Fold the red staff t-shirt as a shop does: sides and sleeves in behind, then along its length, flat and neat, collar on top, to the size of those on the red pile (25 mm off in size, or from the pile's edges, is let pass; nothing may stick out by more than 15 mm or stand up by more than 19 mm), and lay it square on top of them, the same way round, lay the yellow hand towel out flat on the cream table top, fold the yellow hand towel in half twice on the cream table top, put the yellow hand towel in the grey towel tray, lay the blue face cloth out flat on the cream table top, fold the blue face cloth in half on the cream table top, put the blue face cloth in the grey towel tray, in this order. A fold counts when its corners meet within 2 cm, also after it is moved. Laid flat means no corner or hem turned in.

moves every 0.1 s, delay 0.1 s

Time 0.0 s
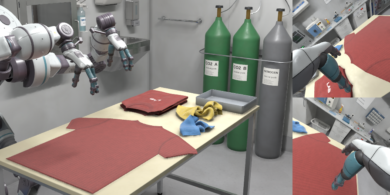C517 R434623694500600500574500432119t521486652i530630654m506630655e338578626 L466621794500600499426500568119t521514652i530370654m506370654e421640896

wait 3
L500501499
L501501499
L501501498500500501500
L501502498e502503499
L502503498499501501500e502503497
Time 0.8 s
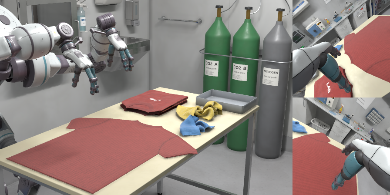C517 R434623694500600500574500432119t521486652i530630654m506630655e338578626 L466621793499600499426500568119t521514652i530370654m506370654e421639896

L502503497e503504496
L502503496499500501500e503503497
L502503496500500501500e504502497
L502503496500501502500e504502497
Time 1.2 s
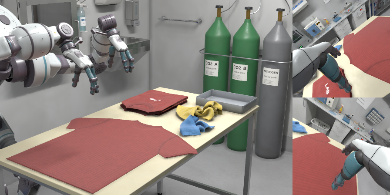C517 R434623694500600500574500432119t521486652i530630654m506630655e338578626 L467623792498600498427500568119t521514652i530370654m506370654e423641895

L503504495e505503495
L503505494499501501500e503504497
L503505494499501502500e504504496
L503504494499501502500e505504495
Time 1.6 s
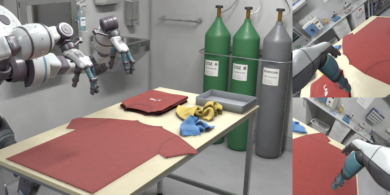C517 R434623694500600500574500432119t521486652i530630654m506630655e338578626 L468624790496600498428498569119t521514652i530370654m506370654e424642893

L503505493499501502500e505503495
L503506492499501502500e505503495
L504505491500501502500e508503493
L504506491500501502500e507504494
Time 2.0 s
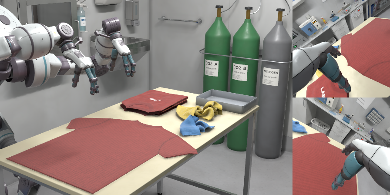C517 R434623694500600500574500432119t521486652i530630654m506630655e338578626 L469627787492600497429497570119t521514652i530370654m506370654e427644891

L503506491499501502500e505504495
L503506491499501502500e505504495
L504506490500502502500e508503492
L504507489500502503500e509503491
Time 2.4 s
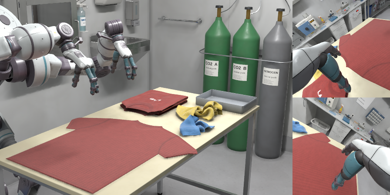C517 R434623694500600500574500432119t521486652i530630654m506630655e338578626 L471629783489599496430495571119t521514652i530370654m506370654e430645888

L504506489e508502492
L503507489500501502500e507502493
L503506488500502502500e508502492
L503506488500502502500e509502490
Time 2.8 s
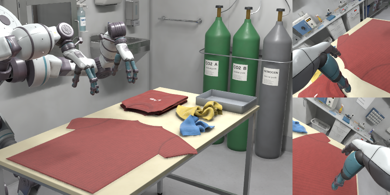C517 R434623694500600500574500432119t521486652i530630654m506630655e338578626 L472632778485599497432492573119t521514652i530370654m506370654e433645885

L504506488500501502500e509502490
L504507488500501502500e508501491
L504507488500501502500e507500492
L504506488500501502500e508500491
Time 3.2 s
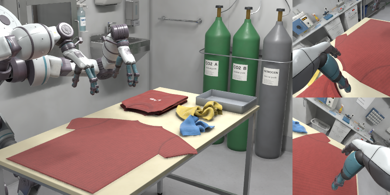C517 R434623694500600500574500432119t521486652i530630654m506630655e338578626 L474635772482598498434489575119t521514652i530370654m506370654e438645880

L505505487500501502500e509500490
L506505487500501501500e509501489
L507504487500501501500e508501491
L508504487499501501500e508501490
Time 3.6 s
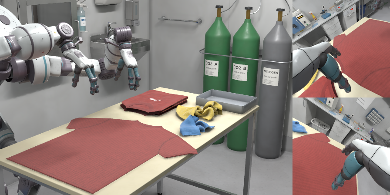C517 R434623694500600500574500432119t521486652i530630654m506630655e338578626 L476637767479598499436487575119t521514652i530370654m506370654e441645877

L509504486e508502490
L510503485498501500500e508503490
L511502485e509502488
L512502485498500499500e508502489
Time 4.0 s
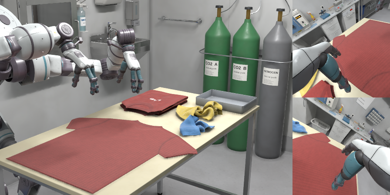C517 R434623694500600500574500432119t521486652i530630654m506630655e338578626 L479639761478598498437487577119t521514652i530370654m506370654e444645873

L511501484e508501489
L511501484498500499500e508500489
L512500484498501499500e508497490
L512501485499501499500e508497490
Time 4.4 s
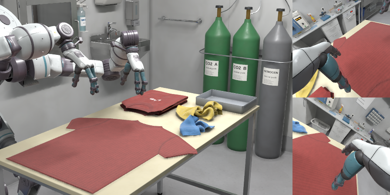C517 R434623694500600500574500432119t521486652i530630654m506630655e338578626 L485639755479598496437489577119t521514652i530370654m506370654e448645868

L511500485499500498500e508497489
L510500484499500498500e507496491
L510499484499501498500e507494491
L511499485e507494491
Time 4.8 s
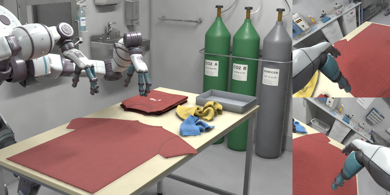C517 R434623694500600500574500432119t521486652i530630654m506630655e338578626 L490639747481598495438491578119t521514652i530370654m506370654e453643862

L511499486500500498500e507494491
L510499486500500497500e506493492
L510498486e506492492
L510498487499500498500e505492494
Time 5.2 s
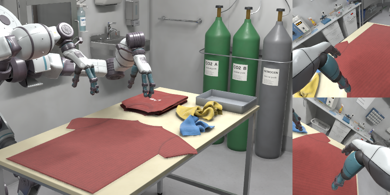C517 R434623694500600500574500432119t521486652i530630654m506630655e338578626 L494639741483598496438493578119t521514652i530370654m506370654e455641858

L509498488500500497500e505492494
L509497489500500497500e505492493
L509497489500500497500e505492493
L509498490500500497500e505491492
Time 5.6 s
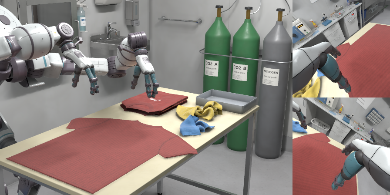C517 R434623694500600500574500432119t521486652i530630654m506630655e338578626 L499638736486599496438495578119t521514652i530370654m506370654e458637854

L509497491e504491494
L509496491500500498500e504490494
L508497492501500497500e504490494
L508497492501500497500e503490496
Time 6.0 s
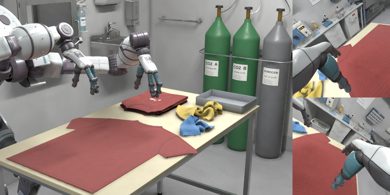C517 R434623694500600500574500432119t521486652i530630654m506630655e338578626 L503637731490599497438496578119t521514652i530370654m506370654e461632850

L508497493500500497500e503492495
L507496494500500497500e502493497
L507497495501499498500e502492497
L507497495501499498500e502492497
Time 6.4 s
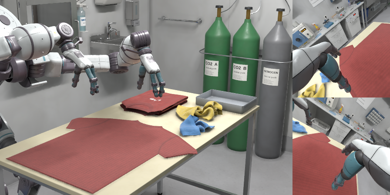C517 R434623694500600500574500432119t521486652i530630654m506630655e338578626 L507635729494600498438498578119t521514652i530370654m506370654e462628848

L506497495500500498500e502493496
L506497496500500498500e502494496
L506497497501500498500e502494496
L505498497501500498500e501494498
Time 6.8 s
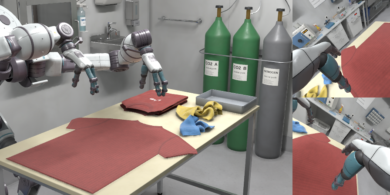C517 R434623694500600500574500432119t521486652i530630654m506630655e338578626 L509634727496600499437499578119t521514652i530370654m506370654e463626847

L504497498500499498500e500495500
L504497499e501495498
L504498499500500499500e501496498
L503499498e500496500
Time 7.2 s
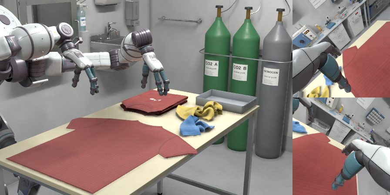C517 R434623694500600500574500432119t521486652i530630654m506630655e338578626 L511633726498600499437499577119t521514652i530370654m506370654e463624846

L502499499500500499500
L501499500
L501500500
L501500499
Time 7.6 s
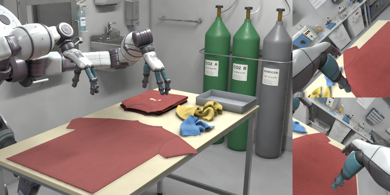C517 R434623694500600500574500432119t521486652i530630654m506630655e338578626 L513632726500600500437500577119t521514652i530370654m506370654e463623846

hold
hold
hold
R501503494t500503501i500497501m500497500 L501502497t500497501i500503501m500503500
R502506487t500506501i500494501m500493500 L503504494501501499500t500494501i500506501m500507500
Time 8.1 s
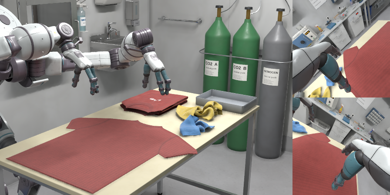C517 R434623694500600500574500432119t521486652i530630654m506630655e338578626 L513632725500600500437500577119t521514652i530370654m506370654e463623846

R503508481500499500500t500509501i500491501m500491500 L504507490t500491501i500509501m500509500
R503509479t500510500i500490500m500490500 L504507488500502500500t500490500i500510500m500510500
R503510477t500510500i500490500m500490500 L505508487t500490500i500510500m500510500
R504510475500499500500t500510500i500490500m500489500 L506508487500502500500t500490500i500510500m500511500
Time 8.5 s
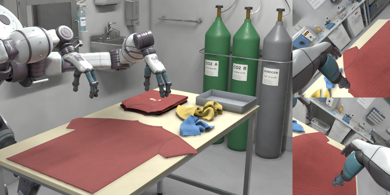C517 R435626687500600500574500433103t522496653i530619655m506620654e335581623 L514635722500600500438500579103t522504653i530381655m506380654e465624842

R505512473t500510500i500490500m500489500 L507509486500503500500t500490500i500510500m500511500
R505513471500499500500t500511500i500490500m500489500e485510489 L508510484t500489500i500510500m500511500
R505513468t500511500i500490500m500489500e484510489 L507511483500502500500t500489500i500510500m500511500e504501488
R505513467500499499500t500511500i500490500m500489500e484512489 L507512483500503500500t500489500i500510500m500511500
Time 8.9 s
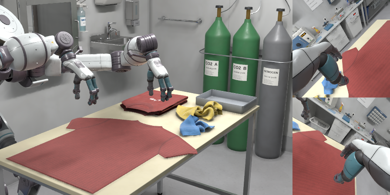C517 R437631676499600500575501434076t522509653i530606655m506606654e330586618 L517639716500600500441500580076t522491653i530394655m506394654e467626837

R505515466500499499500t500510500i500489500m500489500 L508510483500503499500t500490500i500511500m500511500
R505515465500499500500t500509500i500494500m500494500 L508512481500503499500t500491500i500506500m500505500
R505516464500499500500t500507500i500495500m500495500 L509513480499503500500t500493500i500505500m500505500
R506516463t500502500i500496500m500496500 L509513480499503500500t500498500i500504500m500504500
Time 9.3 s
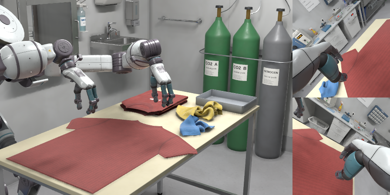C517 R440637661499600501576501435051t521522653i530593655m506593655e323592614 L521644708500600501444499583051t522478653i530407655m506407654e468627830

R506516462499499499500t500502500e485511492 L509513481500503499500t500498500
R506517462499498499500t500504499i500495499 L508513480500503499500t500496499i500505499
R505516462t500501500i500499500 L509513480500503500500t499500500i500501500
R505516462500499500500 L509512480500503500500t500499500
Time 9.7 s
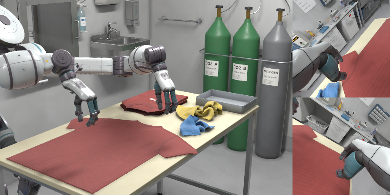C517 R442645644500600500577500437042t522526653i530589655m506589654e318598610 L525649699500600500448500586042t522474653i530411655m506411654e470630822

R506517462500499500500t500499500 L509513480500503500500
R506516463500499499500i500501500e492510496 L509513480500503499500i500499500
R505516464500498499500e494508497 L508512480500503499500
R505514465 L508512482500503499500
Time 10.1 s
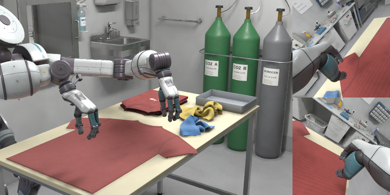C517 R445652628499600500579501438042t521526653i530589655m506589654e314604608 L529655690500600501452499588042t521473653i530411655m506411654e471632812

R505514466 L508512482499503500500
R505514467499499500500 L508512482499503500500
R505514468 L507511484
R505513470500499499500e499507499 L507510484500502499500e500501484
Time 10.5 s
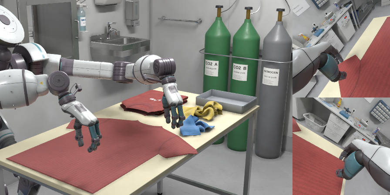C517 R447658613499600500580501440043t521526653i530589655m506589654e313608607 L532660682500600500457500590042t521473653i530411655m506411654e472634803

R504512472500499499500 L507509485500502499500e500499484
R504510474 L506509486500502500500
R504510477 L505508488500502500500
R503510480500499500500 L504508489500502500500
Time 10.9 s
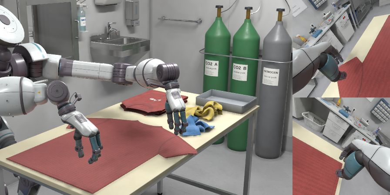C517 R449663600500600500581500441043t521526653i530589655m506589654e313611607 L535664676500600500459500591042t521473653i530411655m506411654e472634796

R502508482 L504506491500502499500
R502506485 L503504492
R501503492 L502502496
L501501499
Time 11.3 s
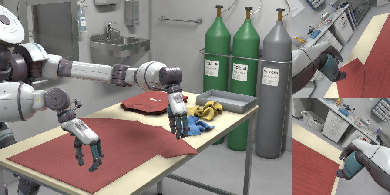C517 R451667593500600501581501442043t521526653i530589655m506589654e314614607 L537667671501600501462500592042t521473653i530411655m506411654e471635791

hold
hold
R501504500499500499500 L500504500
R501509500 L500508499499500500500
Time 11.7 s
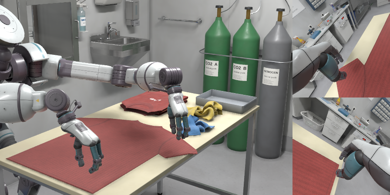C517 R451667592500600500581500441043t521526653i530589655m506589654e314614607 L537667671501600501462500592042t521473653i530411655m506411654e471635790

R501513500 L500512499
R501514500 L500514500499500500500
R501516501499500499500e499506499 L500515500498500500500
R502516501e499505499 L500516499e499507504
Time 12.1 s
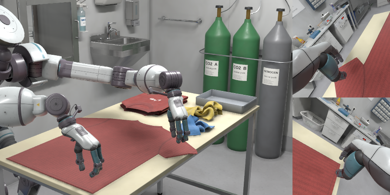C517 R451672592501600500581499442043t521526653i530589655m506589654e314617607 L537672671501600499462501592042t521473653i530411655m506411654e471638791

R502516501499500499500e499506500 L500517500499500500500
R502514500499500499500e498506500 L500513499
R500514500499500499500e500507500 L499514500499500500500
R501510500e499505500 L500510499
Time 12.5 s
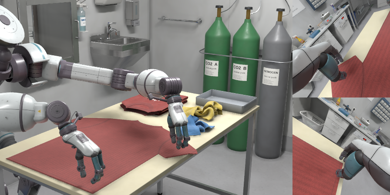C517 R452679592502600498581497442043t521526653i530589655m506589654e314620607 L537679671501600498462503592042t521473653i530411655m506411654e471641792

R500505500 L500505500
hold
R500499500
hold
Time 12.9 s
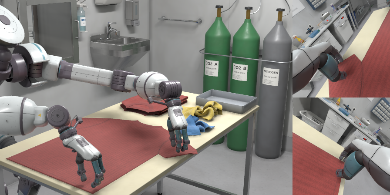C517 R452682592503600497581496442043t521526653i530589655m506589654e314621607 L537682670501600497462503592042t521473653i530411655m506411654e471642793

hold
R500502500 L500502500
R500503500 L500503500
R500504500 L500504500
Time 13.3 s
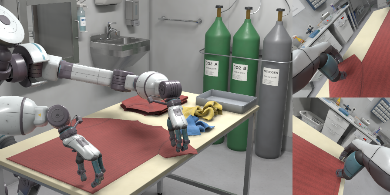C517 R452682592503600497581496442043t521526653i530589655m506589654e314621607 L537682670501600497462503592042t521473653i530411655m506411654e470642793

R500503500 L500503500
R500503500 L500503500
R501503500 L500503499
R501504500 L500504499
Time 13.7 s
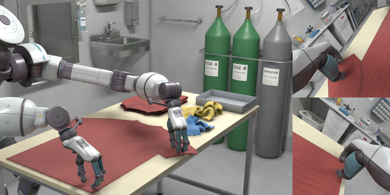C517 R452683592503600497581496442043t521526653i530589655m506589654e314622607 L537683670501600497462503592042t521473653i530411655m506411654e470643793

R500504500 L500504500
R500504500 L500504500
R500503500 L500503500
R500503500 L500504500
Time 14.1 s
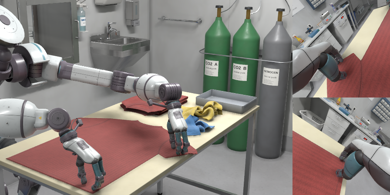C517 R452685592503600497581496442043t521526653i530589655m506589654e314623607 L537685670501600497462503592042t521473653i530411655m506411654e470644793

R500504499 Lt500501500
L501504500
hold
hold
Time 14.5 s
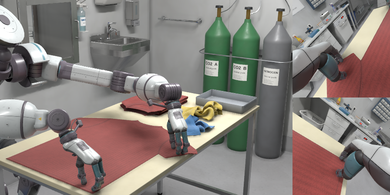C517 R452685592503600498581496442042t522526653i530589655m506589654e314623607 L537685670501600497462503592042t521473653i530411655m506411654e470644792

Rt499500501
R500503500 L500505500t500501501
Rt499501501
R501504499501499501500 L501505500
R501505499 L501506500501500501500
R501505499501500501500t500499500
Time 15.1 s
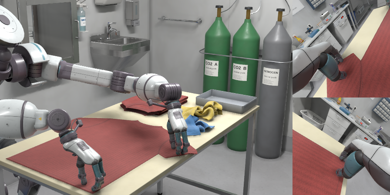C517 R452685593502600499582498442041t521527654i530589655m506589654e314623607 L537685670501600497462503592041t521472653i530411655m506411654e470644792

L501505499501501500500t500502500
R501505499501500501500 L501506499502501500500
Lt500502500
R501504499500500501500t500499500 Lt500502500
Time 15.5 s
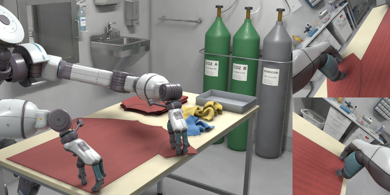C517 R452686593500600500581500442041t521527654i530589655m506589654e315623607 L537685670500600500462501593042t521473653i530411655m506411654e470643791

R501504499500500501500 L501505500501500501500t500502500
Rt500498499
R500504499 Li501500500
hold
